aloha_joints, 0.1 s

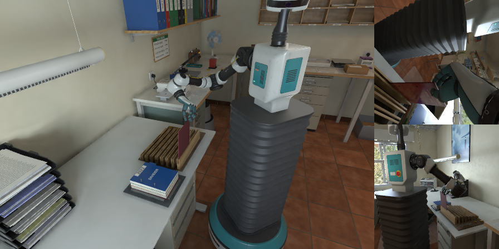R joints 5 50 115 107 -98 -117, 344 -239 270, 33 48 -81, -76 65 7, 13, tips 15 32 124, 21 61 126, 4 61 126, -12 62 122, -27 63 109. Torso joints 439. Base. Camera 744 743 864, -32 -80 -51, -92 39 -4
[0.081, 0.864, 2.004, 1.860, -1.706, -2.043, 0.14, 0.015, 0.032, 0.124, 0.021, 0.061, 0.126, 0.004, 0.061, 0.126, -0.012, 0.062, 0.122, -0.027, 0.063, 0.109, 0.439, 0.000, 0.000, 0.000]

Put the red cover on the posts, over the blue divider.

[0.076, 0.832, 1.981, 1.822, -1.723, -2.066, 0.14, 0.015, 0.033, 0.125, 0.021, 0.061, 0.126, 0.004, 0.061, 0.126, -0.012, 0.062, 0.122, -0.027, 0.063, 0.109, 0.439, 0.000, 0.000, 0.000]
